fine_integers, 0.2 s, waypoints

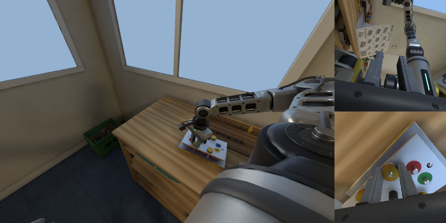R 278 -399 864, 0 1 -100, 97 -25 0, 27. L 302 102 1001, -32 -95 0, -1 0 100, 25. Base. Camera 106 -58 1319, 60 -54 -59, -67 -75 0
27769,-39918,86447,-24762,-19274,-117,2674,30232,10226,100095,15536,-2579,-2468,2475,0,0,0

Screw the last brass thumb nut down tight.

27541,-40164,86489,-28832,-12475,6,0,30193,10177,100119,15497,-2564,-2468,2475,-18,-3,1
